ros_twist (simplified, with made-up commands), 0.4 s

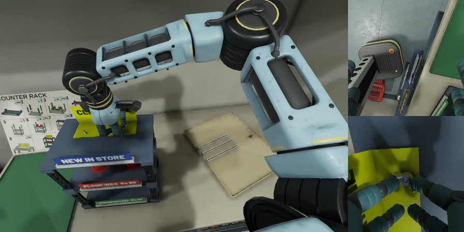R 496 -67 1209, 22 -11 -97, -83 50 -25, 12, tips 19 -15 130, 19 13 130, -19 9 129, -19 -10 129. L 332 402 1121, -1 -9 -100, 99 -17 0, 112, tips 19 66 131, 19 -66 131, -19 -66 131, -19 66 131. Base. Head -32 44. Camera 123 -41 1577, 61 -38 -70, -53 -85 0

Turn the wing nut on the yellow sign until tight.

right_twist: {linear: {x: -0.002, y: -0.001, z: -0.001}, angular: {x: 0.02, y: 0.05, z: 0.05}}
right_gripper: {position: 0.015}
right_thumb: {thumb_x: 0.000, thumb_y: -0.007, thumb_z: 0.003}
right_index: {index_x: 0.000, index_y: 0.011, index_z: 0.003}
right_middle: {middle_x: 0.000, middle_y: 0.010, middle_z: 0.003}
right_ring: {ring_x: 0.000, ring_y: -0.011, ring_z: 0.003}
left_twist: {linear: {x: 0.000, y: 0.000, z: 0.000}, angular: {x: 0.00, y: 0.00, z: 0.00}}
left_gripper: {position: 0.112}
left_thumb: {thumb_x: 0.000, thumb_y: 0.000, thumb_z: 0.000}
left_index: {index_x: 0.000, index_y: 0.000, index_z: 0.000}
left_middle: {middle_x: 0.000, middle_y: 0.000, middle_z: 0.000}
left_ring: {ring_x: 0.000, ring_y: 0.000, ring_z: 0.000}
cmd_vel: {linear: {x: 0.000, y: 0.000}, angular: {z: 0.000}}
head: {pan: 0.00, tilt: 0.00}
